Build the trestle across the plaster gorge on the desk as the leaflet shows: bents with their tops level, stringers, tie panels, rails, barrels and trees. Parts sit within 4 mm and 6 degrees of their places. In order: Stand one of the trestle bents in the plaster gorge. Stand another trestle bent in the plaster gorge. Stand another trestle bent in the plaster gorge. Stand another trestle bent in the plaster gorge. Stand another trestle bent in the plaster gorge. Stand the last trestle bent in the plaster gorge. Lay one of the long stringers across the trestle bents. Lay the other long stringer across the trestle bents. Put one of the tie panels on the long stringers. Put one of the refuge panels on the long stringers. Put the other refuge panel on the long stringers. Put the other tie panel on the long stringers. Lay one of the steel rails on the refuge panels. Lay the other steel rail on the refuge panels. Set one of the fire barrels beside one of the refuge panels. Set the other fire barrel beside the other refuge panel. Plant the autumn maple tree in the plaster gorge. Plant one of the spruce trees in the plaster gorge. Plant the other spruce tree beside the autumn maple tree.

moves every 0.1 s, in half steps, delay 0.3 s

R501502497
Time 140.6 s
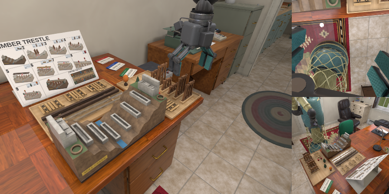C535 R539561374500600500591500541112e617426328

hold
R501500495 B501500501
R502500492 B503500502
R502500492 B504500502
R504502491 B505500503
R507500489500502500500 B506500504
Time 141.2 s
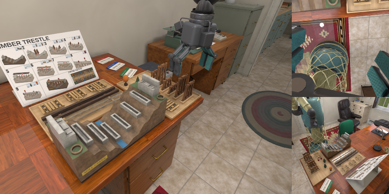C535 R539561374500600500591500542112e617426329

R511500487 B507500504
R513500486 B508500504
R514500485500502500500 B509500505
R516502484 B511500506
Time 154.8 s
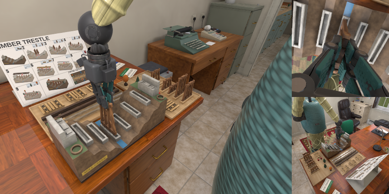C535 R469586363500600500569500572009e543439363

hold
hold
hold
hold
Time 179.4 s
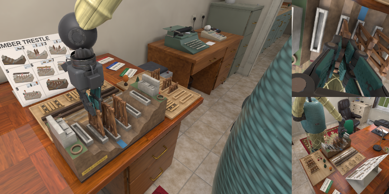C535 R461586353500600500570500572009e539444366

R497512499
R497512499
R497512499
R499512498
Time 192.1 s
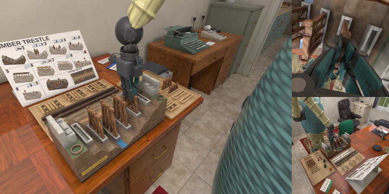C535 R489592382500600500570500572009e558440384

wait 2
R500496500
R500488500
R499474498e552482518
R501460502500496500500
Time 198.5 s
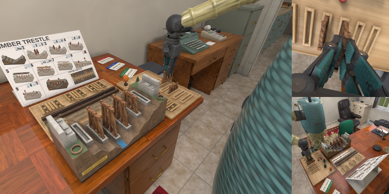C535 R534594451499600499434500575009e641490441

R458422443499528498500e494454478
R450432439499528498500e485454479
R445442433500528500500e478456478
R441450426500528500500e473456477
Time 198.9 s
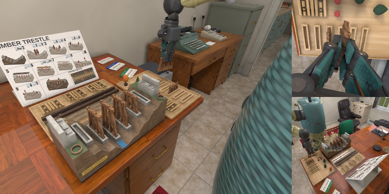C535 R528576443499600500449500586009e639481438

R440460421500528500500e468458477
R438466421498528501500e465460476
R437474419498528501500e460462475
R436478417500528500500e457464474
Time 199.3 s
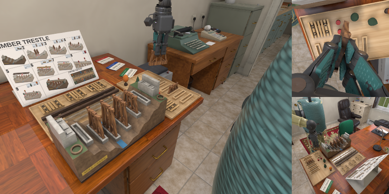C535 R514563425500600500471500596009e624466431

R436482417500528500500
R435490415498528501500
R435494415498528501500e453470467
R433496416500528500500e453474467
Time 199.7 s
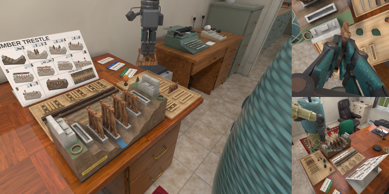C535 R501557407500600500493500600009e607457424

R433498416498528501500e451472464
R435502415498528501500e453472458
R435504415501528502500e452476456
R435508415501526502500e452480456
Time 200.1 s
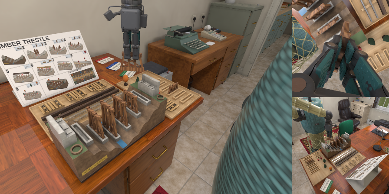C535 R486556389500600500515500599009e588450414

R435512415498526501500e451480455
R436520417498528501500e451484452
R437528419500528500500e450488450
R439536420500528500500e450492450
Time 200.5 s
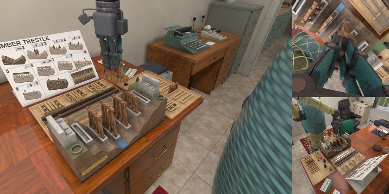C535 R472557370500600500535500594009e570445401

R441546426499528503500e451496452
R446560434499528503500e451504455
R457570446501526502500e457516474
R469578462501524502500e466522490
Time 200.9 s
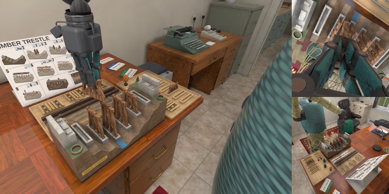C535 R461563355501600500553500585009e555445389

R481574479498518501500
R490560490498508501500
R496544498
R498526501
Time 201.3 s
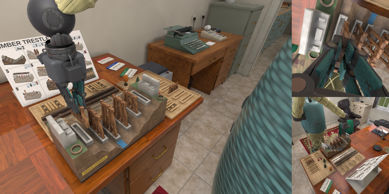C535 R452580344500600500569500573009e537452378

R498512501
R500506500
hold
hold
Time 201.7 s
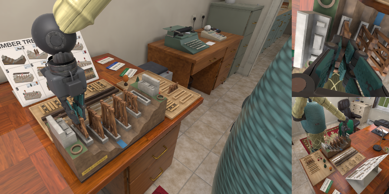C535 R452586343500600500569500572009e534455378

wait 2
R497504499
R496508498
R498512497
R499512498
R497512499
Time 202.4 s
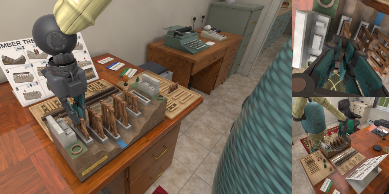C535 R452586343500600500569500572009e534455377

R497512499
R498514501e520492518
R497514499e519492521
R497514499e519492517
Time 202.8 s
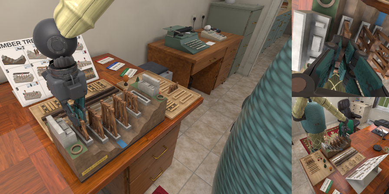C535 R452589343500600500569500572009e532456377

R499512498e520488514
R499510498e522488515
Re522486515
hold
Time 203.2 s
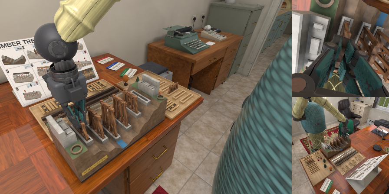C535 R452591343500600500569500572009e531457377

hold
hold
R497502499500502500515
hold
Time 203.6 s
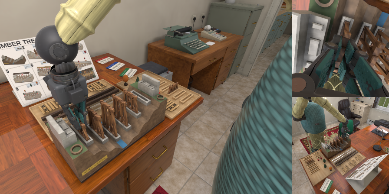C535 R452592343500600500569500572009e531457377

hold
hold
hold
hold
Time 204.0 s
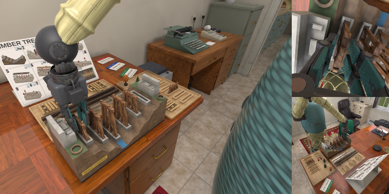C535 R452592343500600500570500572024e531457377

R500496500
R500488500
R500472500
R503460505500498500500
R521462525500488500500e566468545
R541468548502478499500e583474567
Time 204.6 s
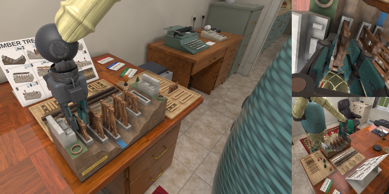C535 R452589343500600500570500572024e533455377

R557476566500472500500e596476581
R565482573499468498500e604480588
R567488576501468497500e608488587
R568492578502468499500e613494583
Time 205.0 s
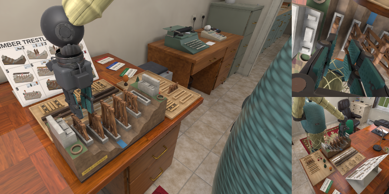C535 R458581351500600500561500579024e545451387

R569494580500468500500e616496581
R571494579499468498500e620502579
R570496577501468497500e619508574
R568496578502468499500e623512569
